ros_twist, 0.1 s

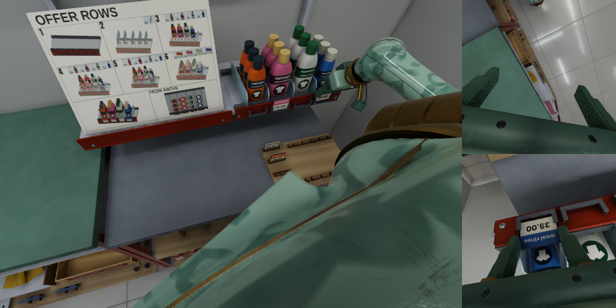R 290 -637 1009, 47 -22 -85, 44 90 1, 55. L 324 379 1350, 1 1 -100, -43 90 0, 110. Base. Head -41 56. Camera 90 -46 1456, 42 -36 -83, -66 -75 0

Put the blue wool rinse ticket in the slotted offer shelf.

right_twist: {linear: {x: 0.001, y: 0.002, z: -0.017}, angular: {x: 0.00, y: 0.00, z: 0.00}}
right_gripper: {position: 0.045}
left_twist: {linear: {x: 0.000, y: 0.000, z: 0.000}, angular: {x: 0.00, y: 0.00, z: 0.00}}
left_gripper: {position: 0.110}
cmd_vel: {linear: {x: 0.000, y: 0.000}, angular: {z: 0.00}}
head: {pan: 0.00, tilt: 0.00}
